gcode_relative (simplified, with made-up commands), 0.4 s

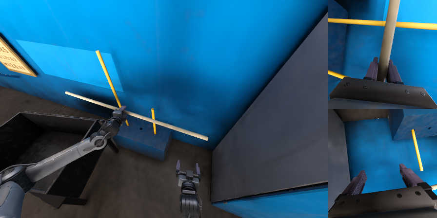R 469 -14 270, 87 21 -45, -23 97 0, 94. L 595 500 390, 89 37 -27, 29 2 96, 26. Base. Head 24 47. Camera 233 31 954, 62 28 -73, 41 -91 0

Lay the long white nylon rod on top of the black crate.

T2 G91 G1 X0.0 Y0.0 Z0.0 A0.0 B0.0 C0.0 S0.0
M100 (base) -5.0 50.6 6.7
